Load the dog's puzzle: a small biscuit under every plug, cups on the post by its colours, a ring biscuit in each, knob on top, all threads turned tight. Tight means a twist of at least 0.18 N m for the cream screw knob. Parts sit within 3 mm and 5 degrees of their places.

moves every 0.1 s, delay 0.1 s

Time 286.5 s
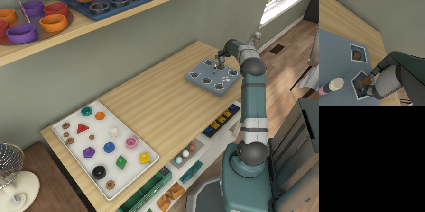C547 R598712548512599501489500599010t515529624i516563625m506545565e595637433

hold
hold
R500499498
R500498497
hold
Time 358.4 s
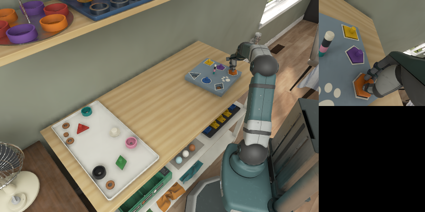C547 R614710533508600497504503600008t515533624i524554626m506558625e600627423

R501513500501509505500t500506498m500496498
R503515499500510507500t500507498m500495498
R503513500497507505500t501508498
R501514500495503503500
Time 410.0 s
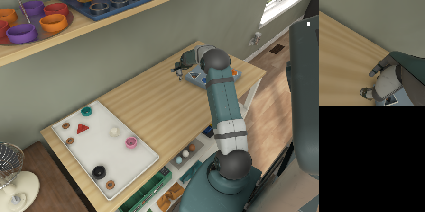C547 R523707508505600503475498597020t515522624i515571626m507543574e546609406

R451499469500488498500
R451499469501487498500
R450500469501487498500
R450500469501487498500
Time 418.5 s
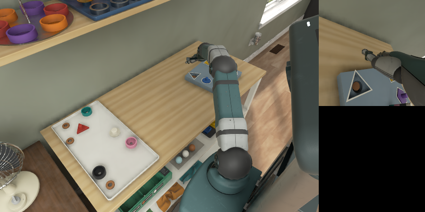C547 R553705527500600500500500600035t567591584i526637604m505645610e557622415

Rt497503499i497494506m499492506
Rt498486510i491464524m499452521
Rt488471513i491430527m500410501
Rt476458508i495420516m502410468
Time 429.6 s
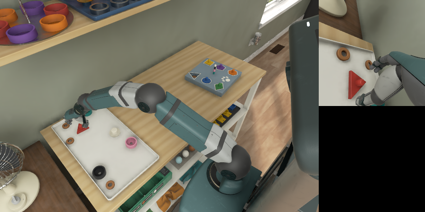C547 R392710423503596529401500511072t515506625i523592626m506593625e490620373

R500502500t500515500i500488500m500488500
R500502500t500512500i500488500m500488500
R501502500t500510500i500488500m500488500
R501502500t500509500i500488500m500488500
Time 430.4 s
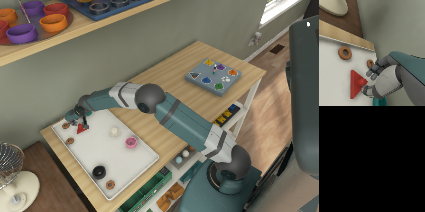C547 R392712423503596529401500511025t515527625i523567626m506568625e490620373

R500511500t500505499i500495499m500496499
R500511500t500504499m500496499
R500508500t500499500i501500500m500500501
Rt500502500i500499500m500499500
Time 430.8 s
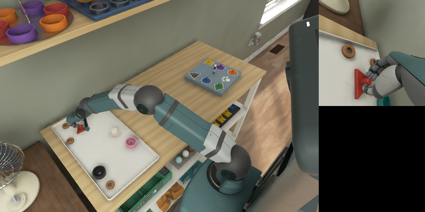C547 R392716423503596529401500511017t515532623i523563625m506565624e489622373

Rt500498501i500502501m500501501
Rt500503499i499499499m500498499
Rt500499500i500500501m500499500
Rt500503500i500496500m500496500
Ri501497501
Rt500502501i500495500m500496501
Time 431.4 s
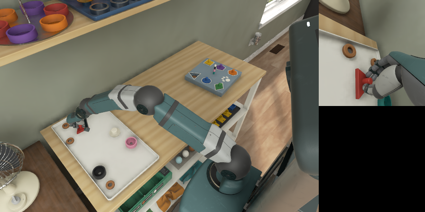C547 R392717423503596529401500511016t515532624i524563626m506564625e489623373

Rt500503500i500495500m500496500
Rt500498500i500498500m500495500
Rm500494500
Rt500502499i500497499m500499499
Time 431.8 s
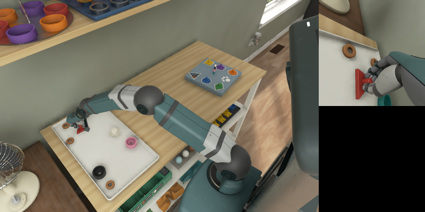C547 R392717423503596529401500511011t515533624i524559626m506559625e489623373

Rt501509498i499496499m500500499
Rt500508499
hold
R500500500499501500500i499496499m500498499
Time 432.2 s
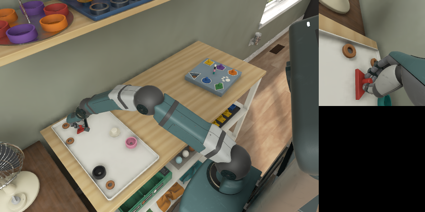C547 R392717423503596529401500511010t515534624i524558626m506559625e489623373

R500500501496505501500
R500500501492510502500t501506498
R500500502491512502500
R500500502491513502500
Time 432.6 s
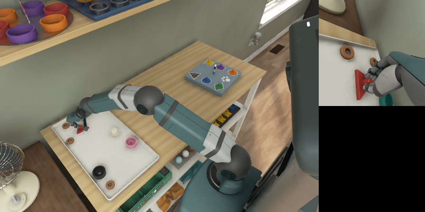C547 R392717423504597523402500518009t514534624i524558626m506559625e489623374

R500500502491513503500
R501500502491513503500
R501500502491514503500
R501500502491514504500i499495498
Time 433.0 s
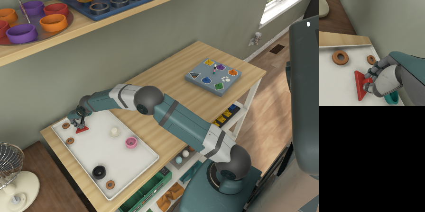C547 R392717423503600508407500537009t515534624i524558626m506559625e489624375

R501500501491514505500
R501500501492513505500
R501500501492513505500
R501500502492513506500
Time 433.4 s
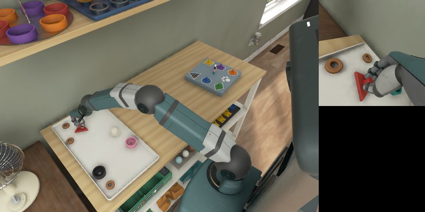C547 R392717423496600495416500555009t514534624i524558626m506558625e489624375

R502500502493513506500
R502501501493513507500
R502501501493512507500t502506498
R502501501494511506500t503507498
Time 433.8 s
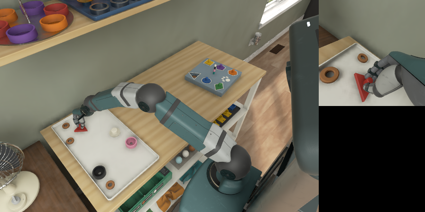C547 R393717423485598485429500570009t514534624i524558626m506558625e490622376

R501500501496507504500m500497499
hold
hold
Rt501505499i499497499m500498500
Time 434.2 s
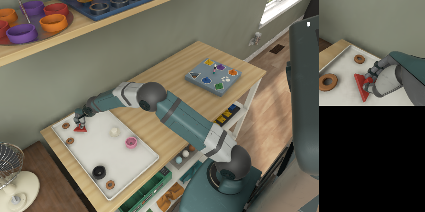C547 R393717423477596481437500577009t515534624i524558626m507558625e491621376

Rt500502500i500499500m500499500
Rt500499500i500501500m500501500
Rt500497500i500503500m500504500
Rt500495500i500505500m500506500
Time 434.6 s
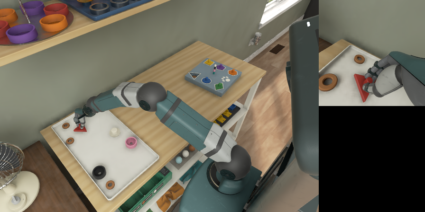C547 R393717423477596482437500577011t515533624i524559626m507559625e491621376

Rt500494500i500507500m500506500
Rt500497500i500505500
hold
R500500500500499500500
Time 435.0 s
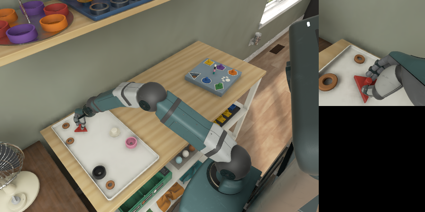C547 R393717423478596481437500577022t515528624i524565626m507565625e491621376

R498500500503495497500
R497500499505491495500
R497500499506489494500
R498499499506489494500
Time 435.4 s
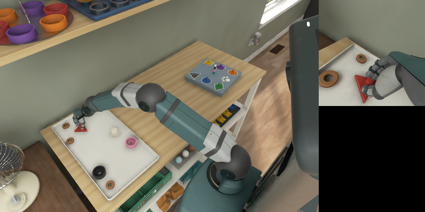C547 R392717423484597485430500571022t515528624i524566626m507566625e490623376

R499499499507488494500
R499499499507488494500
R499500499507488495500
R499500499507488495500
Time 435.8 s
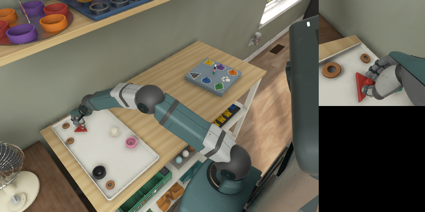C547 R392717423495600493418500558022t515528624i524566626m507566625e489624376

R499500498508487495500
R499500498508487496500
R499500498508487496500
R499500499508488497500
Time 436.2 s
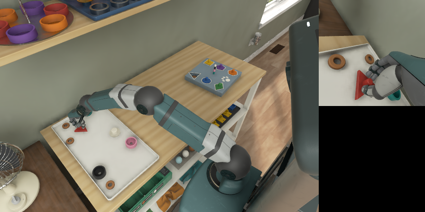C547 R392717423502600505409500541022t515528624i524566626m507566625e489625375

R500500499505493498500
hold
R500499500
hold
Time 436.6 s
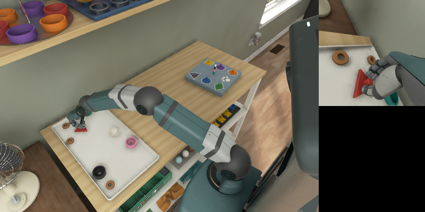C547 R392717423504599511406500533022t515528624i524566626m507566625e488625375

Rt500505500i500494500m500495500
hold
Rt500505500i500494500m500495500
Rt500504500i500493499m500495500
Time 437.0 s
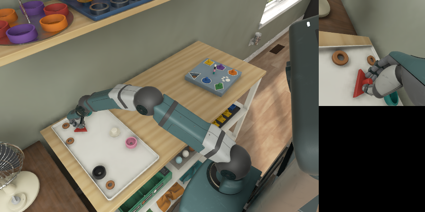C547 R392717423504599511406500533014t515532624i524561626m507561625e488625375

Rt500504500i500494500m500495500
Rt500499500i500497500m500495500
Rt500503499i499499499m500499499
Rt501508497i499497498m499498498
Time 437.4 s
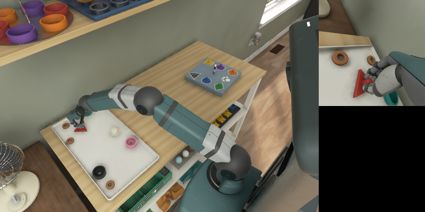C547 R392717423504599511406500533010t515532625i524557626m507558626e488625375

R501500500499501500500t501510497
R501500501496506502500i499496499m500497499
R501499502493511503500
R501499502491514504500
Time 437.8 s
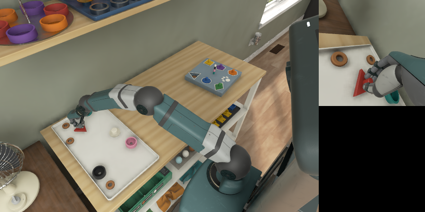C547 R392717423502600506408500539008t515535624i524557625m506559625e489625375

R501500502491514505500
R501500502492514506500
R501499501492513505500
R501497500497505502500
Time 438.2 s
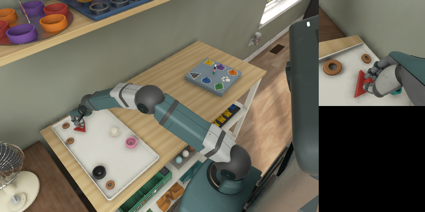C547 R392716423495600494418499557008t515534624i524557626m507558625e489624376

R500494500503496498500
R500488499505491496500
R499485499505491496500
R499489499504494498500
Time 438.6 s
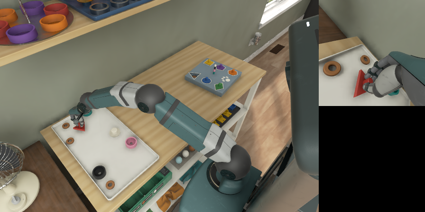C547 R392713423498600496415500553008t515534624i524557626m507559625e490623375

R500496500
hold
hold
R508493505500502500500
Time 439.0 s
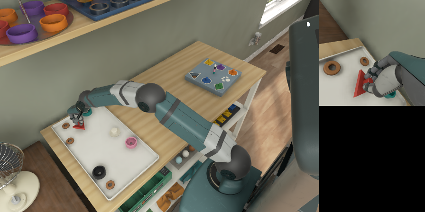C547 R392711423499600499413500549008t515534624i524557626m507559625e490622375

R518486511500503500500
R531485519500505500500
R541489526500507500500
R546493529500508500500
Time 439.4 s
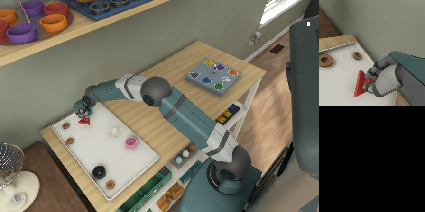C547 R402706429498600499416499554008t515534624i524557626m507559625e495616376

R548495530501508500500
R548497531501508500500
R548498532500508500500
R548499532500509500500
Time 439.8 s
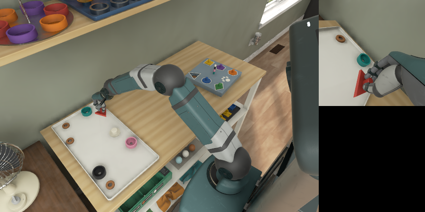C547 R422704442498600500423498564008t515534624i524557626m507559625e505607379

R548499531500509500500
R549499531501509499500
R549499532501509499500
R549500532501509500500
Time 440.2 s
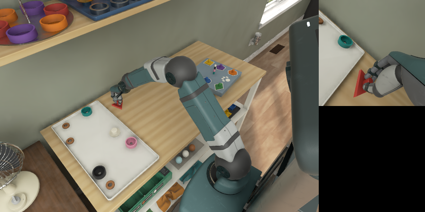C547 R442704455498600501433498574008t515534624i524557626m507559625e514602383

R549499531501509500500t500507499m499496498
R549499531500510500500
R549499531500510500500
R549499532501509500500
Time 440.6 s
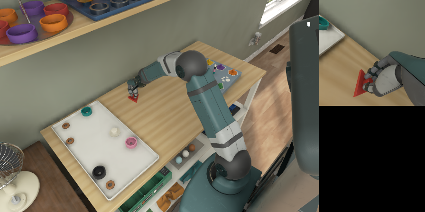C547 R463704468497600502444497583008t515534625i524557626m506558625e522599387

R549499532501509499500
R549499531501509499500
R550499531501510500500
R549499531501510500500
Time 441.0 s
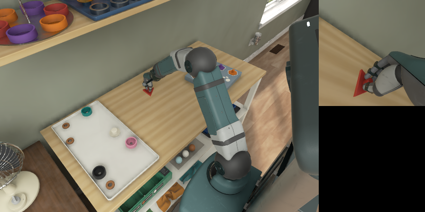C547 R483703482498600503456496590008t515535625i524557626m506558625e530599391

R549499532501509500500
R549499531501509499500
R550499531500509500500
R550499531500509500500
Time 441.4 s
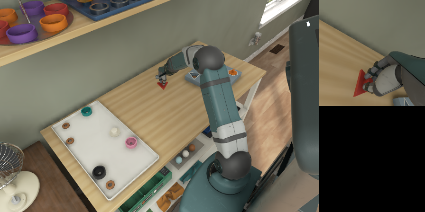C547 R503703495499600504469495595008t515535625i524557626m506558625e537601397

R549499531501509500500
R549499530501508500500
R549500530501508499500
R549501530501508499500
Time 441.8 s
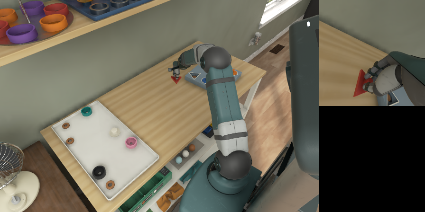C547 R524703508500600505482495598008t515535625i524557626m506558625e545605403

R549502530501508500500
R547503529501507500500
R544505528501506499500
R534509521501505500500
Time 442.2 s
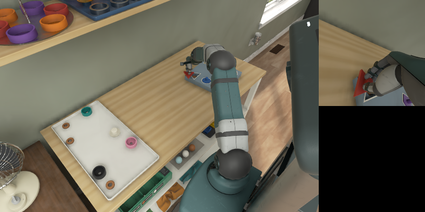C547 R544704521501600506493494600008t515535625i524557626m506558625e552613409

R523511513501504500500
R512507506t499507497
hold
hold
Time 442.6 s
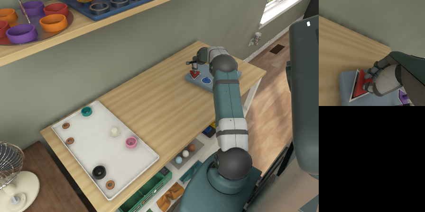C547 R552707526501600506498494600008t515535624i524557626m506558625e557620414

hold
R499501501499500500500
R498502502497499500500
R498504501
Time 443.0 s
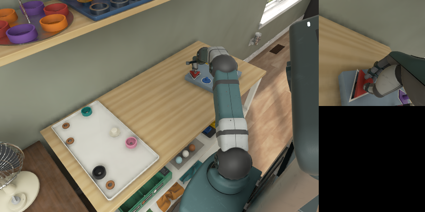C547 R552708526501600505498495600008t514534624i524557626m506558625e557620414

R499505500499500500500
R500509500499500500500
R500512500498501500500
R500514500496502501500
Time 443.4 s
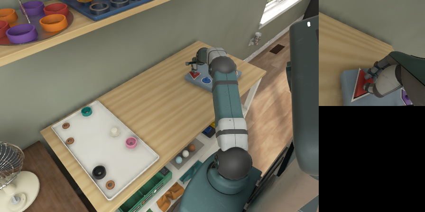C547 R552710527501600503497497600008t514535624i524556625m506558625e556623415

R500514500495502501500
R500513501494501501500
R500514501493500500500
R500514499499500500500t502508498
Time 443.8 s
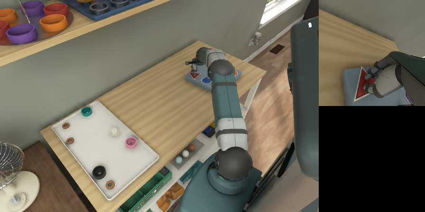C547 R552713527500600497499503600008t514533624i523555625m506557624e556628417

R501514497506500500500
R501514497505500500500
hold
R500514500500500500500
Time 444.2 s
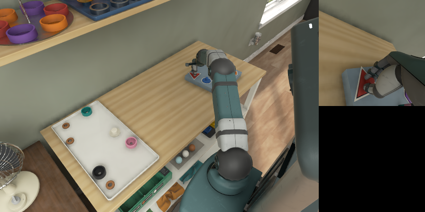C547 R552713527500600502499498600008t514534624i523556625m506558625e556626416

hold
hold
R500508500t502506499m500497499
R501503500t501502500i500499500m500499500
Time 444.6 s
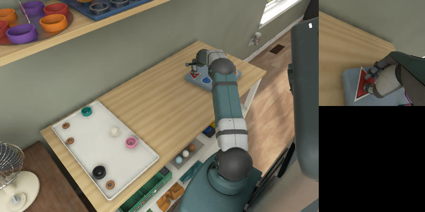C547 R552713527500600502499498600008t514534624i524556625m506558625e556625416

R501502500t500499500i500501500m500501500
R499501499t500496500i500503500m500503500
R492495496500498499500t500494500i500505500m500505500
R482488492501495498500t501481500i501521499m500518499
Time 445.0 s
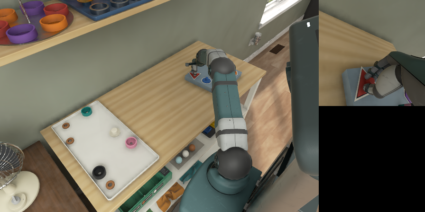C547 R551712526500600502499498600012t514532624i524558625m506561625e556625416

R468486485501492498500t501472500i500528500m500531498
R457488479501490497500t501478500i500525500m500529498
R451493478501488497500m501514500
R449496477501487496500m501500501
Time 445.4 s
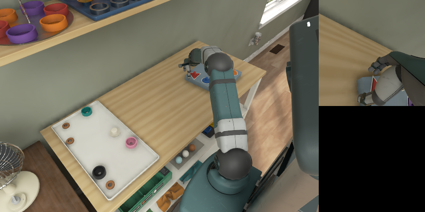C547 R537707519503600504486497599066t515507624i524585626m506592624e551617412

R448497476501486496500
R447498476501486497500
R447499476501487497500
R447499476501487497500
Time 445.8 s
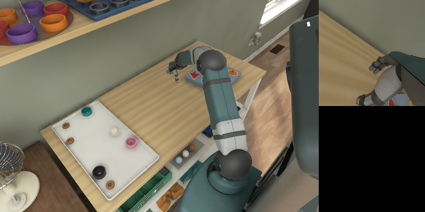C547 R515706509508599507466496594068t515505624i524588626m507589625e543611406

R447500476501486497500
R447500476502486497500
R448500475502486497500
R448499475502486497500
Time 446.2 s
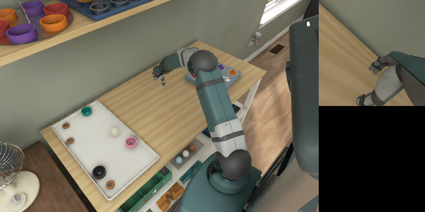C547 R493706499511599512447496585068t515505624i524588625m507588625e534608402

R448499475502486497500
R447499476502486497500
R447500476502486497500
R448500475502487498500
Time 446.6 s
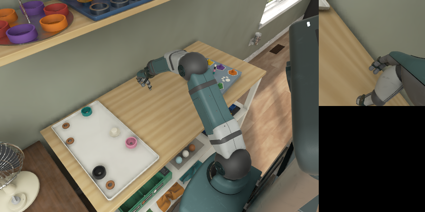C547 R472705489513598517430496572068t515505624i524588625m507588625e525607397

R448500475502487498500
R448499475503486498500
R448500475503486498500
R449499475503487498500
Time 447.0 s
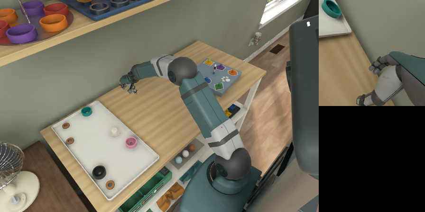C547 R450705479512596524417497556068t515505624i524588625m507588625e517609394

R449500475503487498500
R448500475503487498500
R448500475503487498500
R449501475503488498500
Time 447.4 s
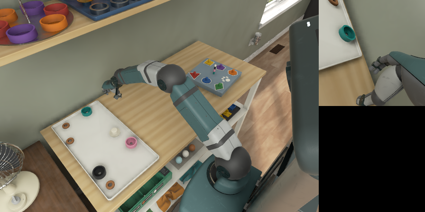C547 R428705469511595530408498538068t515505624i524588625m507588625e507614390

R449502474503488498500
R449503475503488499500
R451506476503489499500
R455508477503490499500
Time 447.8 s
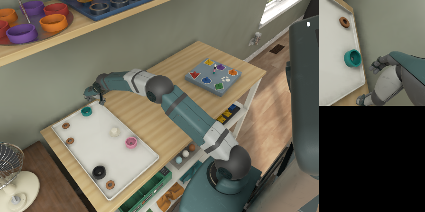C547 R406706459507593536402500521068t515505624i524588625m507588625e497623387

R464509482502493500500
R475508487501496500500
R487505493
hold
